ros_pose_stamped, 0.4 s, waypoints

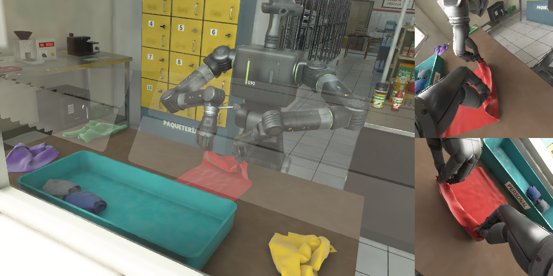R 377 -80 893, -22 -5 -97, 95 21 -23, 0, tips 13 44 123, 21 45 124, 2 50 125, -12 47 122, -28 49 109. L 395 78 906, -19 -2 -98, 4 100 -3, 0, tips 13 -41 122, 22 -49 125, 6 -50 127, -12 -46 121, -27 -49 110. Base. Camera 1541 459 1463, -84 -40 -38, -46 88 9
right_pose: {position: {x: 0.3773, y: -0.0805, z: 0.8928}, orientation: {x: -0.621, y: -0.776, z: 0.088, w: 0.072}}
right_gripper: {position: 0.0000}
right_thumb: {thumb_x: 0.0126, thumb_y: 0.0440, thumb_z: 0.1229}
right_index: {index_x: 0.0212, index_y: 0.0451, index_z: 0.1239}
right_middle: {middle_x: 0.0015, middle_y: 0.0499, middle_z: 0.1255}
right_ring: {ring_x: -0.0124, ring_y: 0.0468, ring_z: 0.1217}
right_little: {little_x: -0.0278, little_y: 0.0488, little_z: 0.1091}
left_pose: {position: {x: 0.3955, y: 0.0779, z: 0.9057}, orientation: {x: -0.019, y: -0.995, z: 0.011, w: 0.093}}
left_gripper: {position: 0.0000}
left_thumb: {thumb_x: 0.0126, thumb_y: -0.0411, thumb_z: 0.1224}
left_index: {index_x: 0.0219, index_y: -0.0489, index_z: 0.1252}
left_middle: {middle_x: 0.0060, middle_y: -0.0502, middle_z: 0.1273}
left_ring: {ring_x: -0.0123, ring_y: -0.0465, ring_z: 0.1213}
left_little: {little_x: -0.0271, little_y: -0.0491, little_z: 0.1095}
base: {forward: 0.0000, left: 0.0000, turn_left: 0.000}

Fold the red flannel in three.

right_pose: {position: {x: 0.3760, y: -0.0803, z: 0.8928}, orientation: {x: -0.621, y: -0.776, z: 0.088, w: 0.072}}
right_thumb: {thumb_x: 0.0198, thumb_y: 0.0760, thumb_z: 0.1045}
right_index: {index_x: 0.0184, index_y: 0.0280, index_z: 0.1155}
right_middle: {middle_x: 0.0055, middle_y: 0.0378, middle_z: 0.1194}
right_little: {little_x: -0.0277, little_y: 0.0488, little_z: 0.1091}
left_pose: {position: {x: 0.3950, y: 0.0781, z: 0.9055}, orientation: {x: -0.019, y: -0.995, z: 0.011, w: 0.093}}
left_thumb: {thumb_x: 0.0195, thumb_y: -0.0703, thumb_z: 0.1068}
left_index: {index_x: 0.0184, index_y: -0.0287, index_z: 0.1149}
left_middle: {middle_x: 0.0049, middle_y: -0.0372, middle_z: 0.1199}
left_ring: {ring_x: -0.0123, ring_y: -0.0472, ring_z: 0.1211}
left_little: {little_x: -0.0270, little_y: -0.0491, little_z: 0.1095}
